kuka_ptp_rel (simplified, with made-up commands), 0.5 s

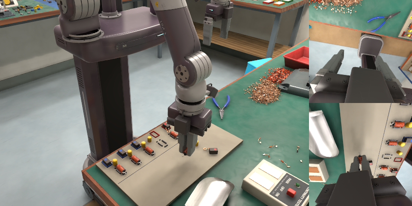R joints -1 44 24 81 0 29 78, 504 -183 59, 2 0 -100, -97 -23 -1, 11. L joints 7 0 19 136 0 25 -7, 288 215 202, -1 0 -100, 0 -100 0, 94. Torso joints 688. Base. Camera 819 -596 526, -61 58 -54, 69 72 -1

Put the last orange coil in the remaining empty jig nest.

R: PTP_REL {A1 -0.50, A2 -9.02, A3 6.45, A4 12.28, A5 0.04, A6 -9.58, A7 -47.98}
R: GRIP(7.9)
L: PTP_REL {A1 -0.01, A2 0.05, A3 0.00, A4 -0.05, A5 -0.01, A6 0.02, A7 0.02}
